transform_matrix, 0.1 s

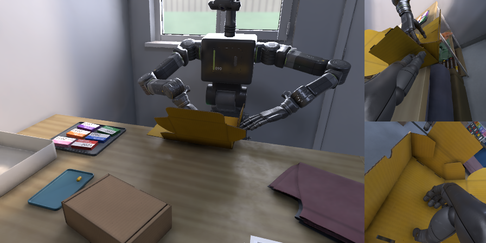R 513 -56 817, 1 -1 -100, 14 99 0, 59, tips 15 12 124, 21 88 125, 4 83 124, -12 86 122, -28 88 109. L 448 218 824, 8 -20 -98, -34 91 -21, 28, tips 56 -104 74, 26 -143 97, 4 -151 105, -18 -142 102, -39 -123 85. Base. Camera 1518 173 1321, -88 -26 -40, -28 96 0
right matrix: -0.990 0.142 0.005 0.513 0.142 0.990 -0.006 -0.056 -0.006 -0.005 -1.000 0.817; gripper: 0.059; thumb: 0.015 0.012 0.124; index: 0.021 0.088 0.125; middle: 0.004 0.083 0.124; ring: -0.012 0.086 0.122; little: -0.028 0.088 0.109
left matrix: -0.936 -0.344 0.076 0.448 -0.352 0.915 -0.199 0.218 -0.001 -0.213 -0.977 0.824; gripper: 0.028; thumb: 0.056 -0.104 0.074; index: 0.026 -0.143 0.097; middle: 0.004 -0.151 0.105; ring: -0.018 -0.142 0.102; little: -0.039 -0.123 0.085
base: 0.000 0.000 0.000

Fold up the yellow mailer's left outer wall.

right matrix: -0.990 0.142 -0.007 0.510 0.142 0.989 -0.047 -0.061 0.000 -0.048 -0.999 0.799; gripper: 0.061; thumb: 0.015 0.010 0.124; index: 0.021 0.084 0.125; middle: 0.004 0.085 0.125
left matrix: -0.944 -0.322 0.067 0.453 -0.329 0.924 -0.197 0.213 0.002 -0.208 -0.978 0.828; gripper: 0.030; index: 0.027 -0.144 0.096; middle: 0.005 -0.153 0.102; ring: -0.017 -0.145 0.098; little: -0.040 -0.122 0.085
